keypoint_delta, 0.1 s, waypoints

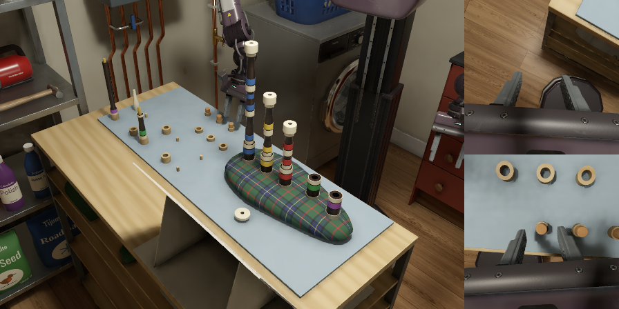R -2 839 1334, -20 95 -23, -75 0 66, 45. L 573 762 984, -16 94 -31, -89 0 47, 56. Base. Camera 903, 0 60 80, 100 0 0

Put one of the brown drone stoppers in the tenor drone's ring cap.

R500502500499500500499501500 L500500499500500502500500501 B500500500
